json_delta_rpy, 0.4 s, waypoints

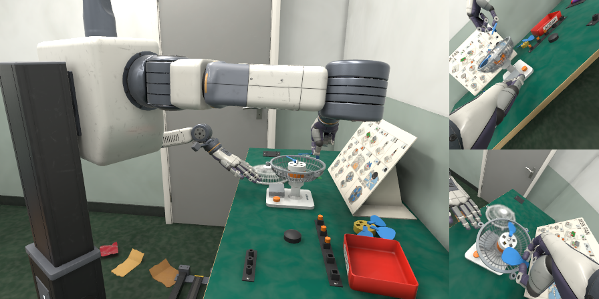R 541 -332 1063, -3 5 -100, 86 50 0, 2, tips 18 33 107, 19 56 108, 6 45 63, -10 42 56, -22 42 51. L 475 -44 907, 3 -8 -100, -37 93 -9, 29, tips 56 -104 74, 26 -141 100, 4 -153 102, -18 -145 97, -40 -122 85. Base. Camera -334 -716 1356, 72 63 -29, 65 -76 -1

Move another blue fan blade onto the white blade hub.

{"right": {"position": {"x": 18.4, "y": 92.3, "z": -12.8}, "rotation": {"roll": 1.8, "pitch": 1.4, "yaw": -2.9}, "grip": 0.00, "thumb": {"thumb_x": -0.5, "thumb_y": 4.9, "thumb_z": -3.9}, "index": {"index_x": 1.5, "index_y": -7.9, "index_z": -4.4}, "middle": {"middle_x": 0.0, "middle_y": -0.8, "middle_z": 0.7}, "ring": {"ring_x": -0.1, "ring_y": 0.2, "ring_z": -0.2}, "little": {"little_x": 0.4, "little_y": 0.0, "little_z": -0.1}}, "left": {"position": {"x": 0.5, "y": 0.3, "z": -0.1}, "thumb": {"thumb_x": 0.1, "thumb_y": 0.1, "thumb_z": 0.0}, "index": {"index_x": 0.3, "index_y": -2.5, "index_z": -3.8}, "middle": {"middle_x": 0.1, "middle_y": -0.1, "middle_z": -0.2}, "ring": {"ring_x": 0.1, "ring_y": 0.0, "ring_z": 0.0}, "little": {"little_x": -0.3, "little_y": -0.8, "little_z": 0.4}}}
